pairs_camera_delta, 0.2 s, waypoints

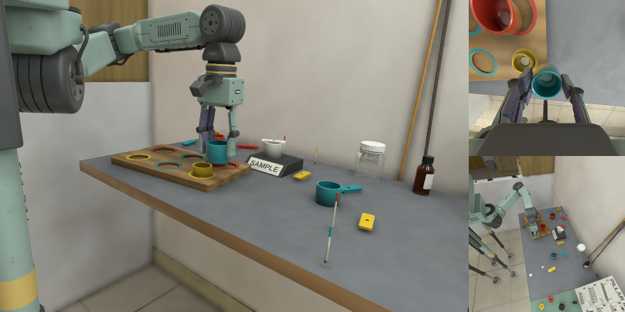R -34 -21 703, -5 96 27, 83 19 -52, 51. Base. Camera 273, 6 -96 -27

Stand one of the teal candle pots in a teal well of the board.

position x=-43 y=-10 z=+33 rotation rx=-0.1 ry=-0.1 rz=+0.4 grip=-7 | base forward=+0 left=+0 turn_left=+0.0
